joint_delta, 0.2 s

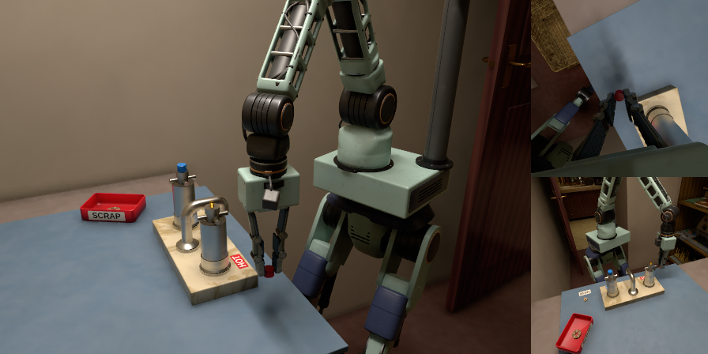R joints -3 25 10 113 -7 43 135, 464 87 103, 0 0 -100, 89 -46 0, 20. Torso joints 364. Base. Camera 992 601 581, -66 -65 -39, -70 71 0

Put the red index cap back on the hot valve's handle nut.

R538455524473512576384480
